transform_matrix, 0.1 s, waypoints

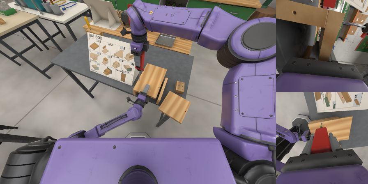R 530 -10 271, -1 -4 -100, 92 -39 0, 46. L 471 -68 79, 91 -42 0, 0 0 100, 22. Base. Head 0 60. Camera 115 -1 637, 50 0 -87, 0 -100 0
right matrix: 0.391 0.920 -0.014 0.530 0.919 -0.391 -0.037 -0.010 -0.039 0.002 -0.999 0.271; gripper: 0.046
left matrix: 0.418 -0.003 0.909 0.471 0.909 -0.002 -0.418 -0.068 0.003 1.000 0.002 0.079; gripper: 0.022
base: 0.000 0.000 0.000
head: -0.001 1.052

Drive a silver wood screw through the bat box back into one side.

right matrix: 0.391 0.920 -0.021 0.530 0.920 -0.391 -0.038 -0.011 -0.043 -0.004 -0.999 0.264; gripper: 0.036
left matrix: 0.408 -0.008 0.913 0.471 0.913 0.016 -0.408 -0.069 -0.011 1.000 0.014 0.080; gripper: 0.000
head: -0.001 1.039
